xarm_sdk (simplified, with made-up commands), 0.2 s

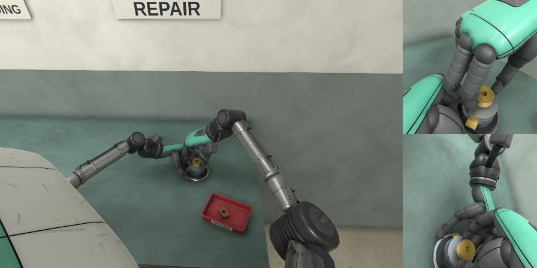R 611 -93 63, 0 -1 -100, 31 95 -1, 31, tips 15 23 124, 24 69 126, 6 69 126, -9 40 63, -21 39 57. L 614 -80 13, -37 -60 -71, -85 53 0, 46, tips 16 -8 125, 15 -94 126, 6 -45 63, -10 -43 56, -22 -41 51. Base. Camera 41 -168 687, 75 8 -66, 8 -100 -2
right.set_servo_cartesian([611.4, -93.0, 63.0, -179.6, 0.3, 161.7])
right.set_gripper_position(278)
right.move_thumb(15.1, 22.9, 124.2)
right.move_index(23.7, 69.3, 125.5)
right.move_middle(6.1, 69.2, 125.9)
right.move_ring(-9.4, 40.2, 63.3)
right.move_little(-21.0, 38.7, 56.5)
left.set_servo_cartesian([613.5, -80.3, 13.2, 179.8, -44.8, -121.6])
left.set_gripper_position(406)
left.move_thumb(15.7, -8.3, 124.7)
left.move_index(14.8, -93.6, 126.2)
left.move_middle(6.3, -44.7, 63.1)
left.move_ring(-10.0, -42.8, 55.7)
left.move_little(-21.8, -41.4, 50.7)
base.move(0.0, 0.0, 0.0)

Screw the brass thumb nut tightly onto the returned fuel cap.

right.set_servo_cartesian([611.7, -91.8, 63.4, -179.7, 0.3, 185.0])
right.set_gripper_position(96)
right.move_thumb(15.2, 28.1, 124.3)
right.move_index(23.7, 64.0, 125.5)
right.move_middle(6.0, 62.5, 124.8)
right.move_ring(-10.4, 40.2, 66.2)
right.move_little(-21.0, 38.8, 59.4)
left.set_servo_cartesian([613.7, -80.3, 12.5, 179.7, -44.7, -121.5])
left.set_gripper_position(274)
left.move_thumb(15.9, -33.2, 121.8)
left.move_index(16.1, -67.8, 126.3)
left.move_middle(6.3, -44.3, 63.7)
left.move_ring(-10.1, -43.1, 55.5)
left.move_little(-21.4, -41.4, 50.6)
